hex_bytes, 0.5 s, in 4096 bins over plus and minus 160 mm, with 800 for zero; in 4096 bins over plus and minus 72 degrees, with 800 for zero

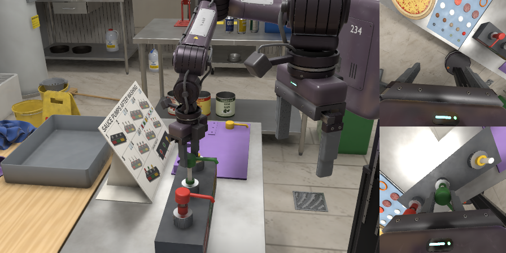R -12 580 985, 0 100 0, 64 0 77, 36. L 164 305 545, 0 100 0, -29 0 96, 110. Base. Camera 1601, -1 44 90, 100 2 0

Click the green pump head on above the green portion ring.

7FB7FD8DE800800800C5C7FC7FD7FF800800800000800800800
